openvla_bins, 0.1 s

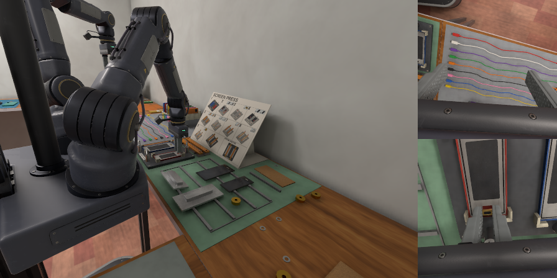R -142 46 913, -4 94 35, -56 -31 77, 13. L -497 -350 1000, -4 94 35, -69 -28 66, 110. Base. Camera 408, 4 -94 -35

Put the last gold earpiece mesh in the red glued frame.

128 130 129 128 128 128 25 128 128 128 128 128 128 255 128 128 128
